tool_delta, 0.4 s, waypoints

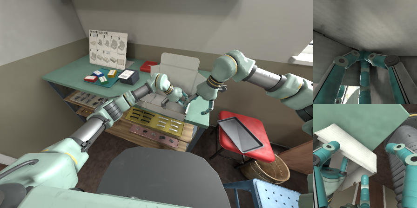R 201 400 370, -21 97 9, -26 3 -96, 94, tips 0 -60 148, 45 26 149, -45 26 149. L 182 474 455, 71 70 0, -55 55 63, 0, tips 0 5 145, 4 -3 147, -5 -3 147. Base. Head 7 46. Camera 491, 0 72 69, 100 0 0

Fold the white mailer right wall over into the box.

R494488497500504479498t500507498i499500497m500500497 L504502505500501500552t500470477i462522458m539522458
